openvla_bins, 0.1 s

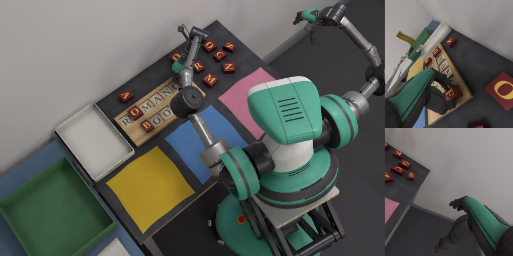R 455 -392 1662, 4 44 90, -47 -79 40, 96, tips 15 -12 123, 21 106 124, 4 106 125, -13 107 122, -28 104 102. L -44 -216 1756, 11 51 85, 78 -57 24, 25, tips 15 -24 125, 23 -65 126, 6 -64 126, -10 -43 56, -22 -42 51. Base. Camera 1520, -4 -44 -90

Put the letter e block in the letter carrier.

128 128 128 128 128 128 255 128 128 128 128 128 128 128 128 128 128 128 128 128 128 128 128 129 129 128 128 128 26 128 128 128 128 128 128 128 128 128 128 128 128 128 128 128 128 128 128
